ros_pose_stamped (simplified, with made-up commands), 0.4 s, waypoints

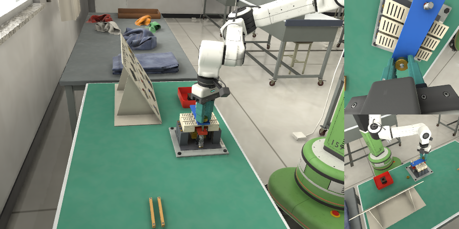R 854 -63 136, 0 0 -100, -98 -18 0, 27. Base. Camera 1410 636 639, -46 -74 -49, -86 50 4
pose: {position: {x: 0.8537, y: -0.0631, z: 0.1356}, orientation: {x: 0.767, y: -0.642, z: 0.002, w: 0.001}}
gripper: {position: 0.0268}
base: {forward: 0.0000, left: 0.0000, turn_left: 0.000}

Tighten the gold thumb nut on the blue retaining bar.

pose: {position: {x: 0.8534, y: -0.0624, z: 0.1352}, orientation: {x: 0.666, y: -0.746, z: 0.001, w: 0.001}}
gripper: {position: 0.0418}
base: {forward: 0.0009, left: -0.0001, turn_left: 0.000}
